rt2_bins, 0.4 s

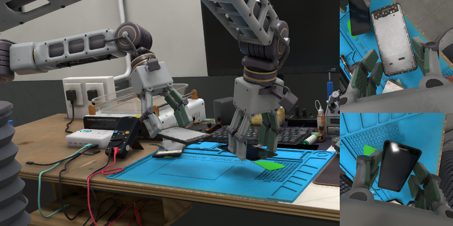R 564 -442 824, 10 25 -96, -92 39 1, 65. L 537 -239 862, -13 -50 -86, -97 26 -1, 70. Camera -244 -973 1112, 71 67 -21, 66 -74 -11

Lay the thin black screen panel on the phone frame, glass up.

0 121 134 171 126 126 133 130 128 128 128 127 128 128 119
